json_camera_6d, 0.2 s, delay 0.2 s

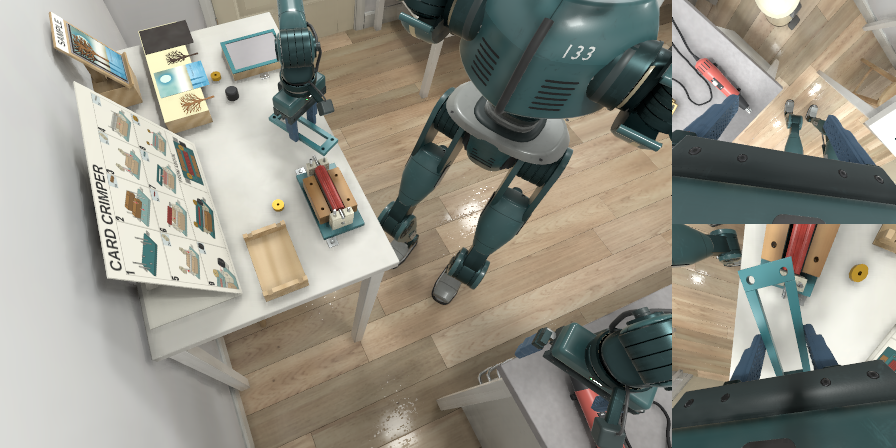R -73 -213 902, -1 45 89, -62 70 -36, 49. L 328 222 598, -1 46 89, -79 -54 27, 110. Base. Camera 832, 1 -46 -89
{"right": {"position": [-0.073, -0.213, 0.902], "rotation": [0.788, 0.554, -0.268, -0.615, 0.700, -0.362], "gripper": 0.049}, "left": {"position": [0.328, 0.222, 0.598], "rotation": [-0.607, 0.703, -0.370, -0.794, -0.545, 0.269], "gripper": 0.110}, "base": [0.000, 0.000, 0.000]}

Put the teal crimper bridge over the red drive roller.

{"right": {"position": [-0.025, -0.130, 0.860], "rotation": [0.460, 0.791, -0.404, -0.888, 0.404, -0.219], "gripper": 0.039}, "left": {"position": [0.328, 0.222, 0.597], "rotation": [-0.607, 0.703, -0.370, -0.794, -0.545, 0.268], "gripper": 0.110}, "base": [0.000, 0.000, 0.000]}
